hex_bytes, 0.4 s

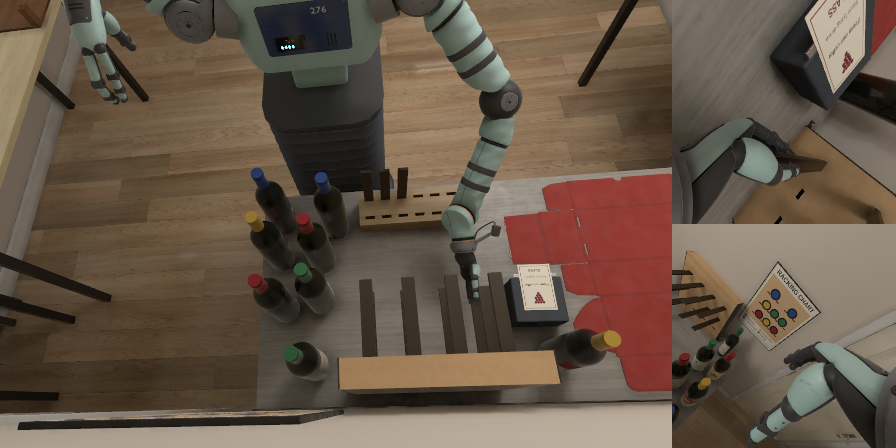R -375 453 461, 0 100 0, 2 0 -100, 81, tips 13 -10 103, 18 89 104, 3 90 105. L 212 1039 232, -1 -26 -97, -11 -96 26, 5, tips 13 -31 105, 18 -49 105, 3 -48 105. Base. Camera 1140, -11 91 39, 99 12 0

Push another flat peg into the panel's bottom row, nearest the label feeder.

8008058038008008000008008008008008008008008008007FB79491D7D18097F3FFF81078C7D77F68557E18018207F0800800800
